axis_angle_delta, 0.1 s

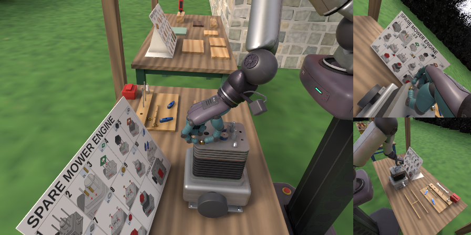R 483 227 214, 0 0 -100, 99 13 0, 7, tips 17 31 107, 18 62 108, 6 44 73, -10 41 65, -22 40 58. Base. Camera 527 687 628, 4 -81 -59, -100 -6 3

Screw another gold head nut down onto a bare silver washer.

position: 0.0 -0.1 0.0; rotation: 0.01 -0.01 1.00 25.5; gripper: 0.6; thumb: 0.0 0.0 0.0; index: 0.0 0.0 0.0; middle: 0.0 0.0 0.0; ring: 0.0 -0.1 0.0; little: 0.0 0.0 0.1
